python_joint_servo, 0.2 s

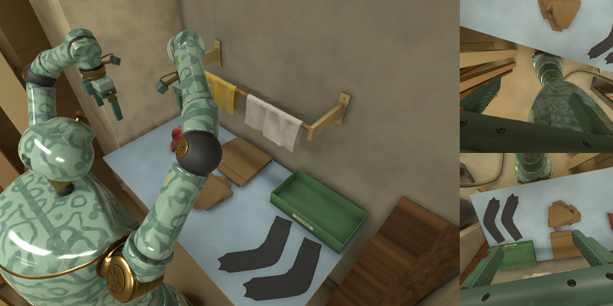R joints 141 8 -105 65 -92 132 -172, 410 -42 658, 0 0 -100, 0 100 0, 110. L joints 141 50 -86 111 -104 151 -169, 267 226 638, 0 0 -100, 0 -100 0, 110. Torso joints 499. Base. Camera 1 -575 1158, 51 49 -70, 68 -73 -2
right.servo_j([2.461, 0.148, -1.840, 1.135, -1.598, 2.312, -3.010])
right.gripper.move(0.110)
left.servo_j([2.465, 0.872, -1.507, 1.941, -1.816, 2.627, -2.951])
left.gripper.move(0.110)
torso.move(0.499)
base.move(0.000, 0.000, 0.000)

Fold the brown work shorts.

right.servo_j([2.461, 0.152, -1.840, 1.139, -1.597, 2.311, -3.010])
left.servo_j([2.464, 0.868, -1.505, 1.940, -1.815, 2.626, -2.947])
base.move(0.007, 0.038, -0.020)
